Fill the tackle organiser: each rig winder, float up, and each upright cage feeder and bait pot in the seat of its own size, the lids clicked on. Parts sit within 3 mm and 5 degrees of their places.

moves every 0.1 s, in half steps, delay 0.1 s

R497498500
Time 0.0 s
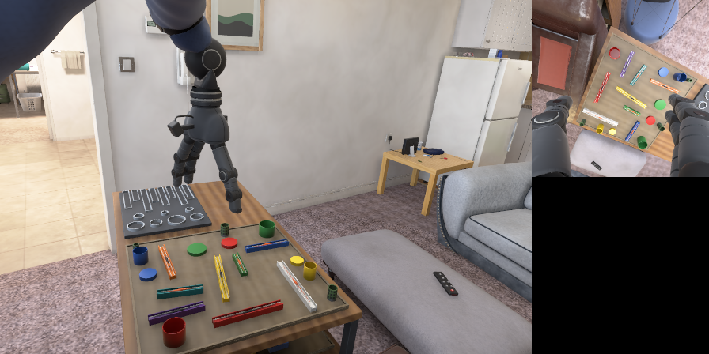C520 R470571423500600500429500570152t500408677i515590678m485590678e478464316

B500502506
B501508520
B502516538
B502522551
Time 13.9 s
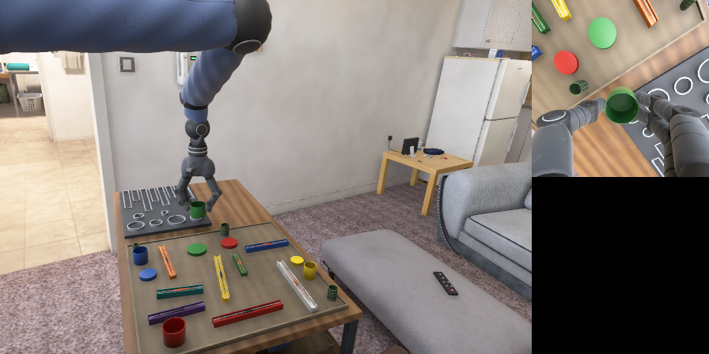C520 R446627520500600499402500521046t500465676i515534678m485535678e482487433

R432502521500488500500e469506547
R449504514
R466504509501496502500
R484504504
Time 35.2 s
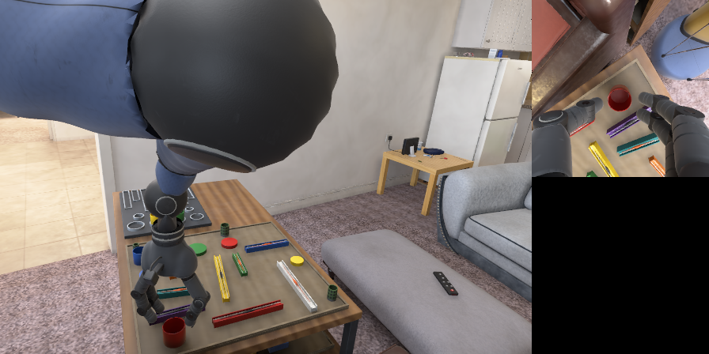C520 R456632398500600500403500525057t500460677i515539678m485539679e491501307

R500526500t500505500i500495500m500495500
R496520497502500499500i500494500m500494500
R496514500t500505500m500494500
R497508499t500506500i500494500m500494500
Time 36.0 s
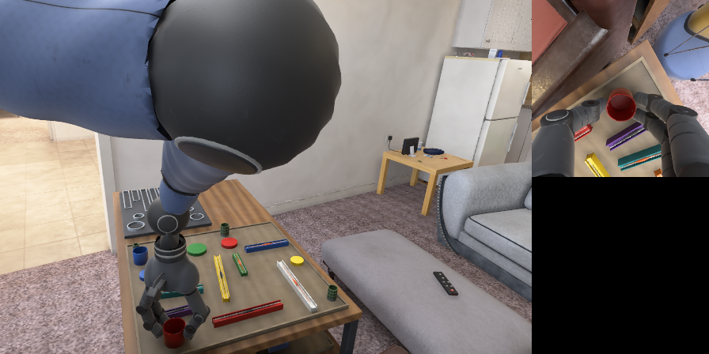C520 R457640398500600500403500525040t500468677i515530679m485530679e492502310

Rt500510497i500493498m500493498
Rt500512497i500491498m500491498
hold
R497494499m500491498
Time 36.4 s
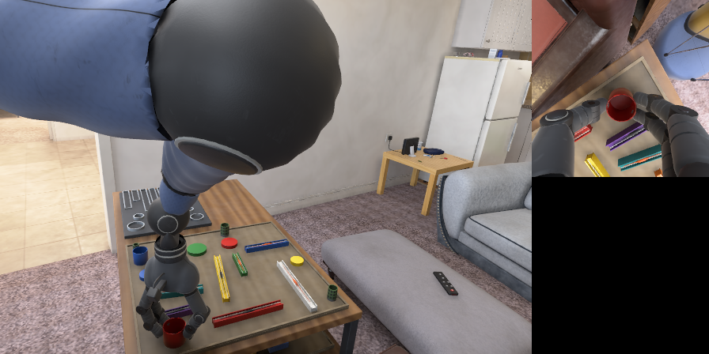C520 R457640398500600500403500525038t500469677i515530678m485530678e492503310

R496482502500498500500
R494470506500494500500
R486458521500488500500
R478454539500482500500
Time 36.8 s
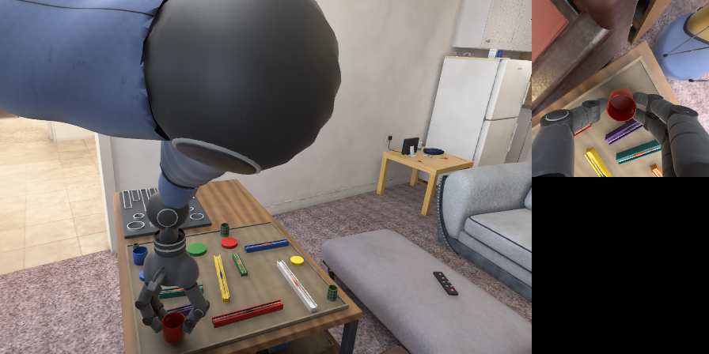C520 R456637398500600500402500522038t500469677i515530678m485530678e491502309

R466456567500476500500
R456466583500474500500
R450476593497472499500
R449482594498470501500
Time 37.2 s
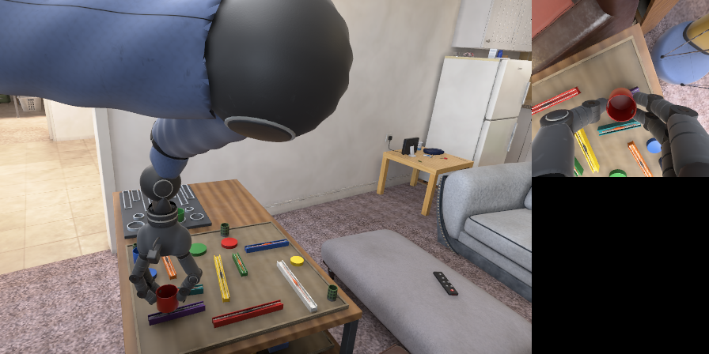C520 R449628413500600501400500505038t500469677i515530678m485530678e496501324

R447486595500468500500
R447488595500470500500
R449492594500470500500e508494632
R450494596503470501500e500494625
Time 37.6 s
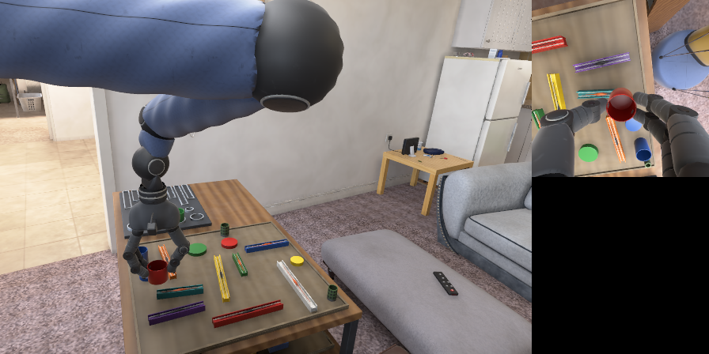C520 R438626434501600500402500482038t500469677i515530678m485530678e502500355

R450496596503470501500
R447496595500470500500
R448494597500470500500
R447498595500470500500
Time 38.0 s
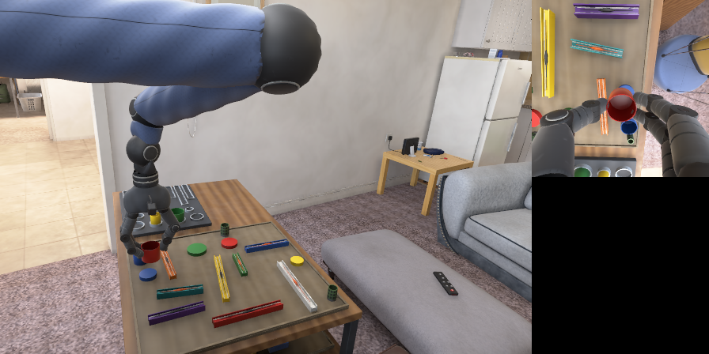C520 R427626454501600500408500460038t500469677i515530678m485530678e500499384

R450498596503470501500e474500607
R450498596503470501500e471496605
R448498597503470501500
R449502594500470500500
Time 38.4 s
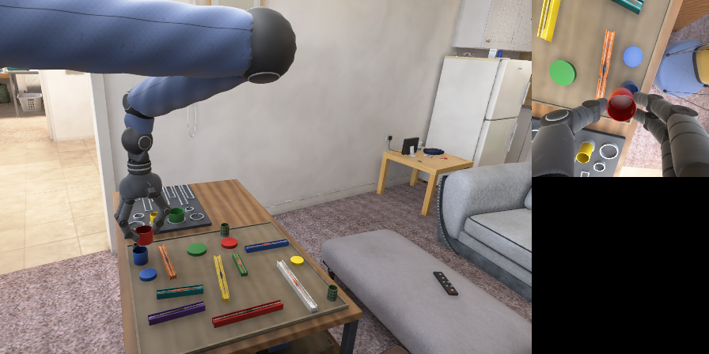C520 R417626475500600500419500441038t500469677i515530678m485530678e493498410

R450500596502470499500
R450502596502470499500e454502591
R450504593502470499500
R450506593503472501500
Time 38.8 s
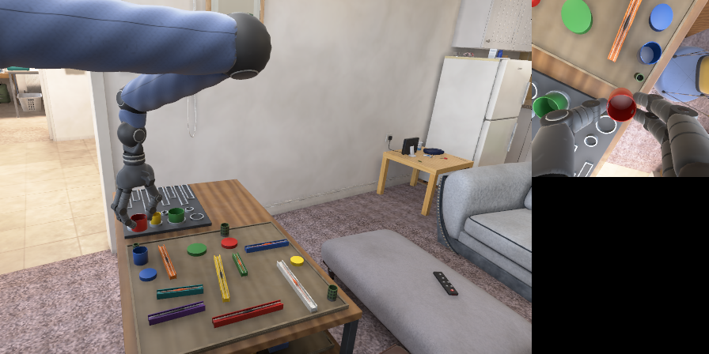C520 R406627495500600500435500424038t500469677i515530678m485530678e483499431

R455510581503474501500
R464514563502478499500e460510556
R476518543502486499500e468506542
R484520525502492499500e481512524
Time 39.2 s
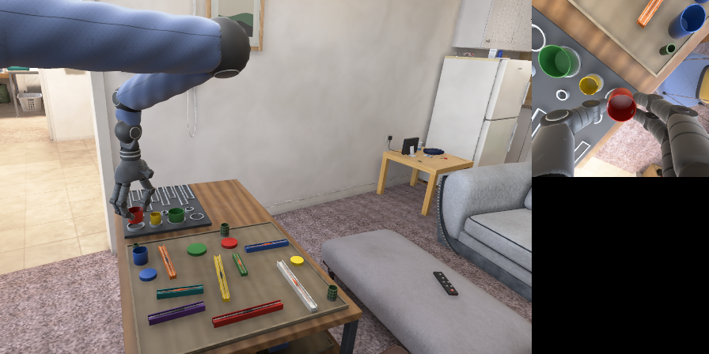C520 R398630512500600500449500414038t500469677i515530678m485530678e473501447

R491516509
R496508502
R499504498
R499502498
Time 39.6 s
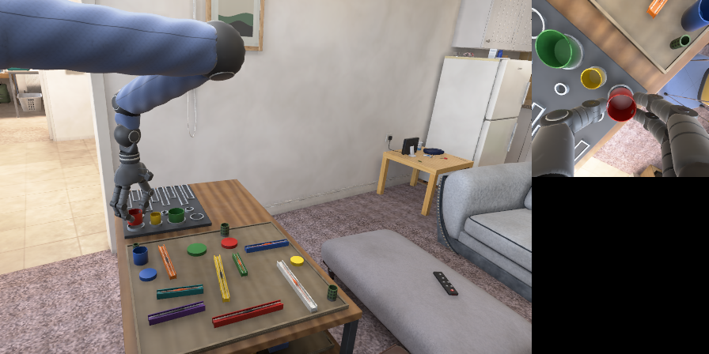C520 R396634514501600500451500413038t500469677i515530678m485530678e470502451

hold
hold
R497498499
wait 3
R498502501
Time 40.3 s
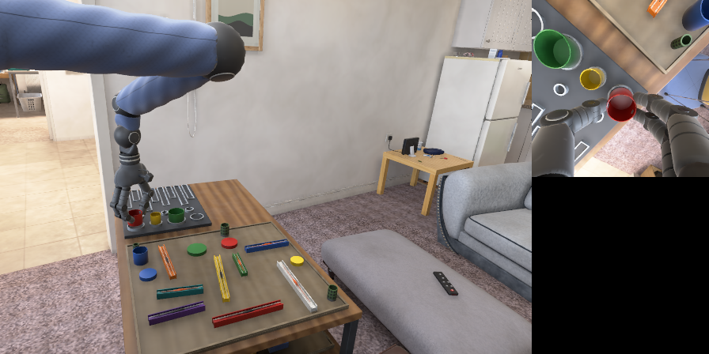C520 R397634514501600501451501413038t500469677i515530678m485530678e470503450

R499506503501500502500
R498510501
R497510499
R496512497
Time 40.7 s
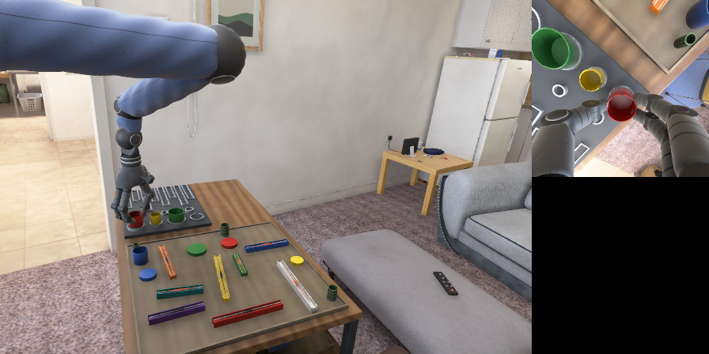C520 R397636514500600501451500413038t500469677i515530678m485530678e471504450

R497510499
R497506499
R497502499
hold
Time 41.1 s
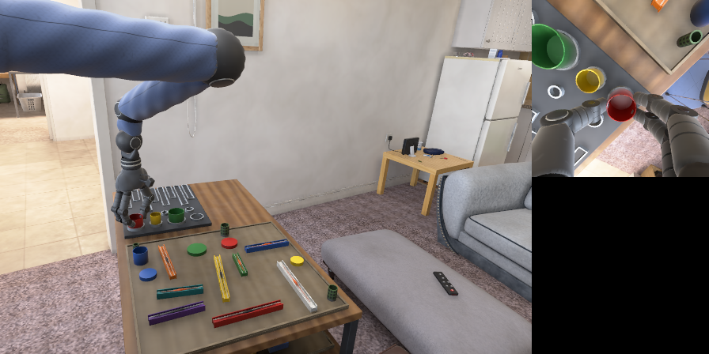C520 R397638514500600501451501413038t500469677i515530678m485530678e470506450

hold
Rt500508498i500494499m500493499
Rt500503499i500498499m500498499
Rt500499500i500501500m500501500
Rt500498500i500502500m500502500
Rt500497500i500503500m500503500
Rt500496500i500504500m500504500
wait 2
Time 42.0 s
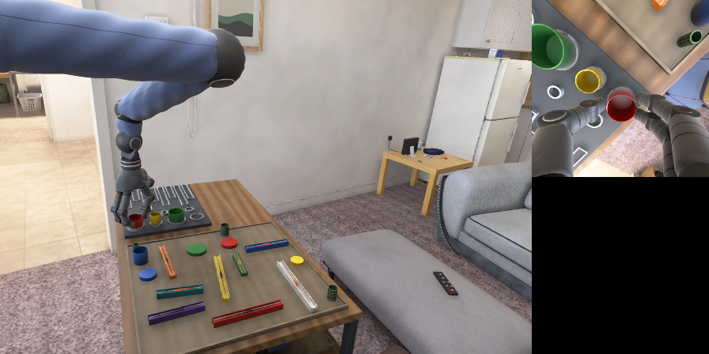C520 R397638514500600501451501413047t500465677i515534678m485534678e470506450

Rt500499500i500501500
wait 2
R497484499
R498470496
R504462482500494500500
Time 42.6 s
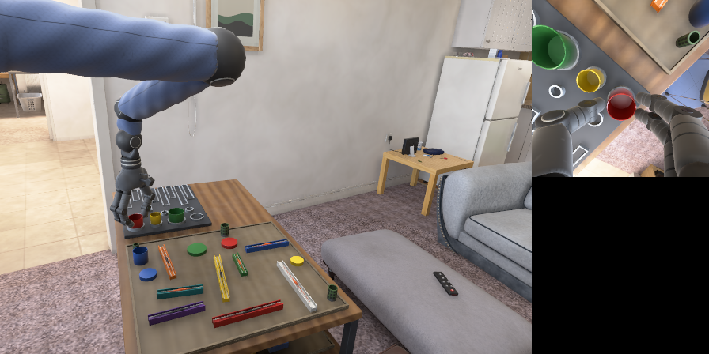C520 R397636514500600501451501413049t500463677i515535678m485535678e470505450

R511462462500490500500
R525470436500484500500
R535484413499478498500e546482434
R540496398497476499500e551488422
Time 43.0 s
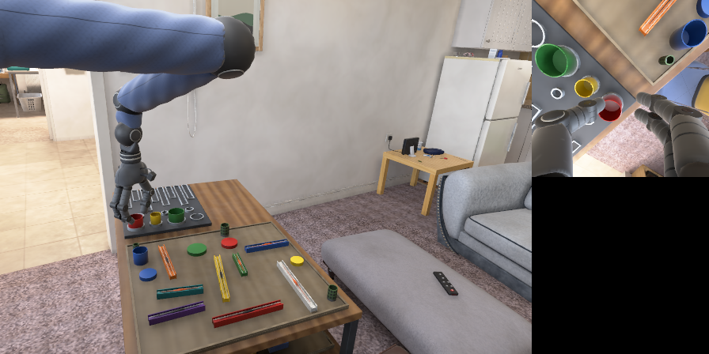C520 R400630506500600501457501410050t500463677i515535678m485535678e476500443

R539498399498476501500e549488419
R539500399498476501500
R535498406497476499500
R531502415497480499500
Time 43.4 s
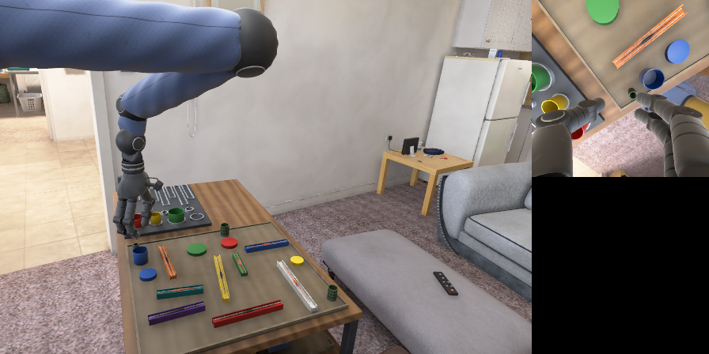C520 R410630483499600501476501403050t500463677i515535678m485535678e486498426

R527504428499482498500
R518506449500488500500
R511508469498494501500
R505508484
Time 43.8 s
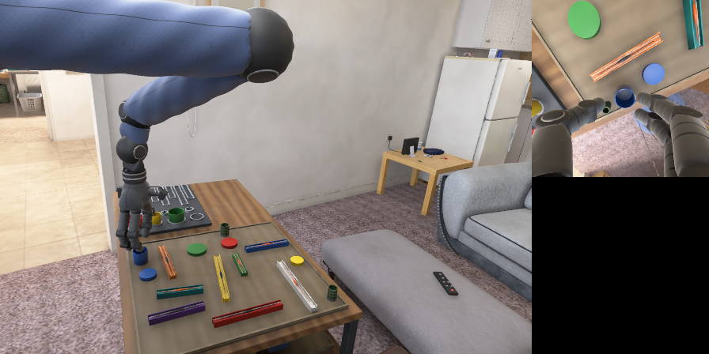C520 R416632469500600501488501401050t500463677i515535678m485535678e493498412

R499506494
hold
R497500499
hold
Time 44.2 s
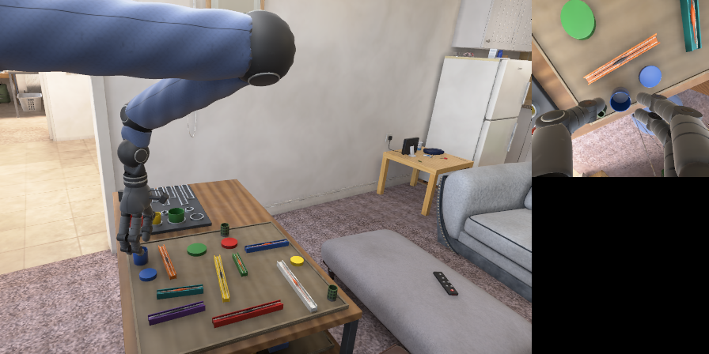C520 R416633468499600500488500401050t500463677i515535678m485535678e493499410

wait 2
R495504503
R493512504e498506505
R495520503
R498522501t500504500i500496500m500495500
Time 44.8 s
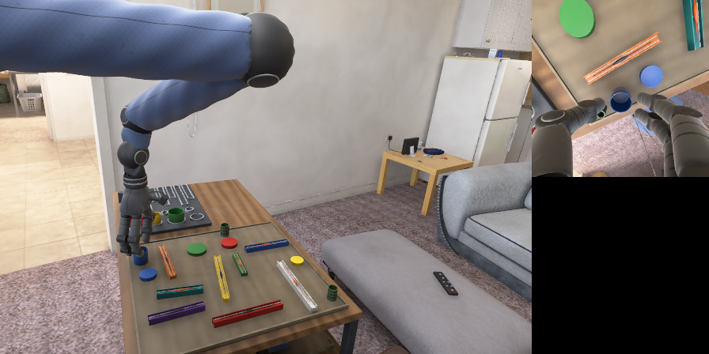C520 R416635468499600500488500401050t500463677i515535678m485535678e493500411

R497522499t500505500i500495500
R496516497502500499500t500505500i500495500m500494500
R497508499t500505500i500495500m500494500
R499504498t500505500i500495500m500494500
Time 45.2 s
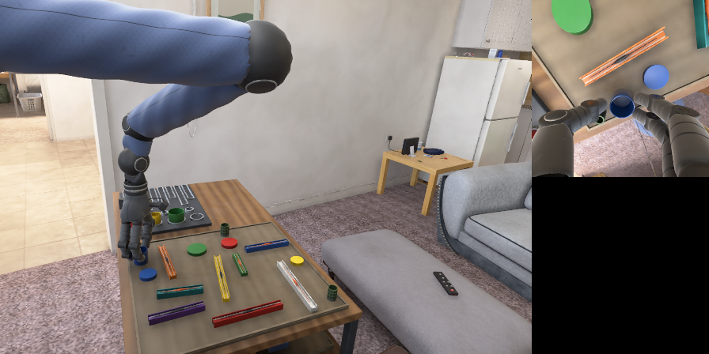C520 R416639468499600500488500401041t500468677i515531678m485531678e492503412

Rt500505500i500495500m500494500
R497498499t500500499i500495500m500499500
Rt500501500i500499500m500498500
Rt500506498i500497499m500495498
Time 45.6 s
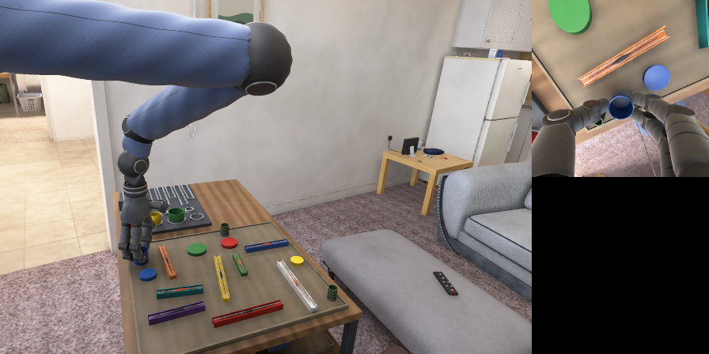C520 R416640468500600501488500401034t500470677i515526678m485527679e492504412

Rt500511497i500495498m500493497
Rt500509497m500494498
R497496499
R497484499500498500500t500508498m500493498
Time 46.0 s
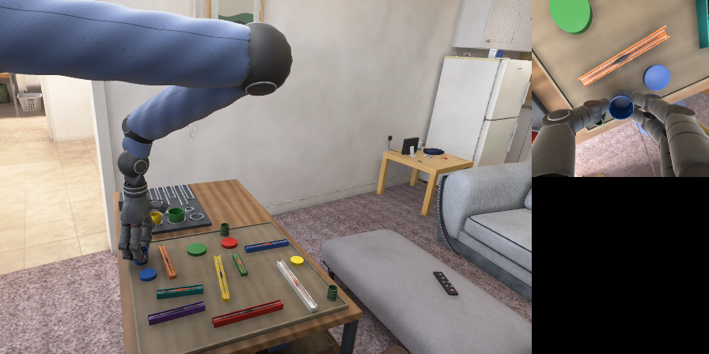C520 R416640468500600501488500401032t500472676i515526678m485526678e492504412

R499468503500494500500
R504450516499488498500
R511440533499482498500
R524444560500476500500t500509498i500494498e494450515
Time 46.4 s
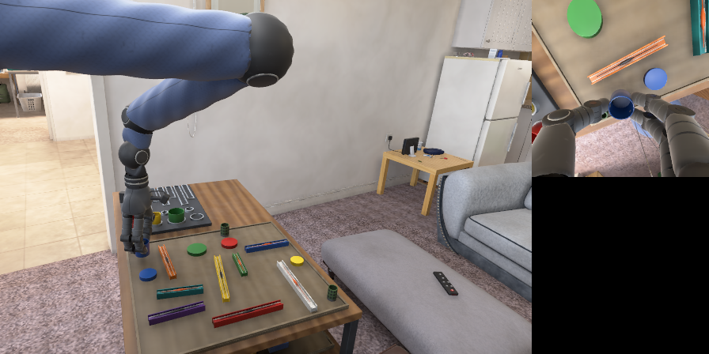C520 R417633471500600500494500400032t500472676i515526678m485526678e493500412

R535454581498470501500m500492498e490456524
R541466596498468501500t500510497e486468533
R541478601500468500500t500511497i500493498m500491498
R541486601502470499500
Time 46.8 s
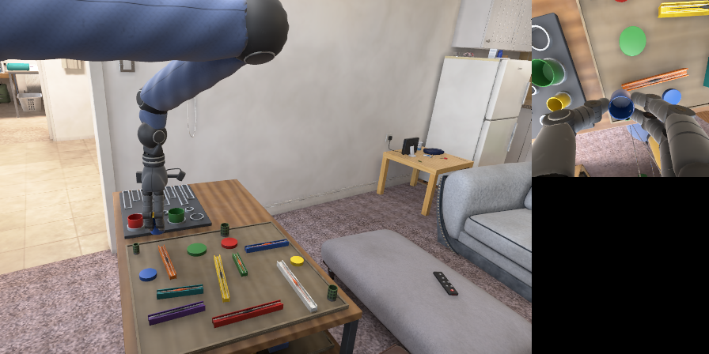C520 R424624489499600500516500401031t500472676i515526678m485526678e490491417

R541494601502470499500
R544498601502468499500i500492498e472496554
R545502603502468499500e470494557
R541506601502470499500e468500558
